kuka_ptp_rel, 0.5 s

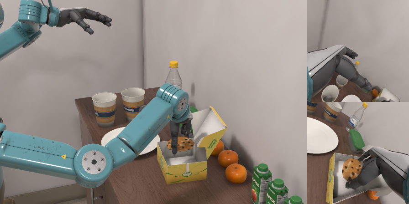R joints 81 20 -41 66 62 -78 -17, 686 -138 99, 1 1 -100, 70 72 2, 56, tips 15 -2 124, 15 93 126, 6 45 65. L joints 106 53 -51 138 48 -97 142, 522 177 392, 70 -61 -36, -67 -74 -3, 96, tips 15 12 123, 21 -106 124, 4 -106 125. Torso joints 191. Camera 230 -1253 799, 28 86 -43, 95 -32 -1

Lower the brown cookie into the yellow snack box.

R: PTP_REL {A1 -1.43, A2 0.02, A3 -0.11, A4 -0.40, A5 -0.35, A6 1.45, A7 -0.83}
R: GRIP(40.1)
L: PTP_REL {A1 -0.03, A2 -0.03, A3 -0.04, A4 -0.06, A5 -0.05, A6 0.04, A7 -0.03}
